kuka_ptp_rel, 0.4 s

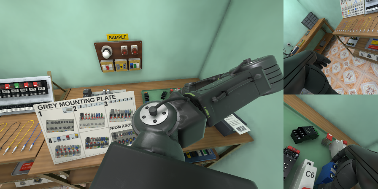R joints 75 145 -129 100 32 -20 89, -43 -675 843, 0 0 -100, 11 -99 0, 30, tips 12 9 104, 13 68 105, 5 37 58, -8 34 52, -17 33 47. L joints 140 60 -123 114 88 -68 52, 506 257 1162, 0 0 -100, -100 0 0, 81, tips 13 10 103, 18 -89 104, 3 -90 105, -11 -90 102, -24 -88 86. Torso joints 730. Base. Head -75 43. Camera 72 -81 1406, 19 -71 -68, -97 -26 0

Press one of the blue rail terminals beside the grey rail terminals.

R: PTP_REL {A1 -13.97, A2 2.30, A3 8.23, A4 5.95, A5 7.09, A6 2.84, A7 1.03}
R: GRIP(15.5)
R: SET_middle({middle_x 0.0, middle_y 0.1, middle_z -3.2})
R: SET_ring({ring_x 0.1, ring_y 0.0, ring_z -2.1})
R: SET_little({little_x -0.4, little_y -0.2, little_z -2.2})
L: PTP_REL {A1 0.01, A2 -0.04, A3 0.01, A4 -0.05, A5 0.05, A6 -0.01, A7 -0.03}
